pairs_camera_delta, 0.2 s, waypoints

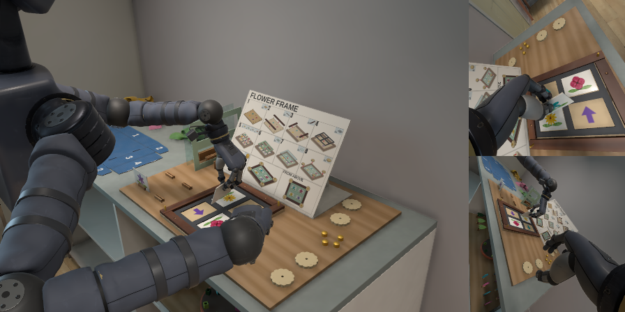R 33 178 859, 21 65 73, -2 -75 66, 48, tips 15 15 125, 23 78 126, 6 78 125, -10 40 66, -21 39 60. L -27 85 1270, -18 81 56, -81 -45 39, 0, tips 15 -39 124, 24 -52 126, 6 -53 125, -10 -42 56, -22 -42 51. Base. Camera 748, -5 -90 -44

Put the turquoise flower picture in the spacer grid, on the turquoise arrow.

R: position x=+0 y=+0 z=+0 thumb thumb_x=+0 thumb_y=+0 thumb_z=+0 index index_x=+0 index_y=+0 index_z=+0 middle middle_x=+0 middle_y=-1 middle_z=+0 ring ring_x=+0 ring_y=+0 ring_z=+0 little little_x=+0 little_y=+0 little_z=+0 | L: position x=+27 y=+9 z=+5 rotation rx=+1.4 ry=+7.4 rz=+4.6 thumb thumb_x=+2 thumb_y=-11 thumb_z=-4 index index_x=-2 index_y=+6 index_z=-2 middle middle_x=+0 middle_y=+4 middle_z=-2 ring ring_x=+0 ring_y=+0 ring_z=+0 little little_x=+0 little_y=+0 little_z=+0 | base forward=+0 left=+0 turn_left=+0.0
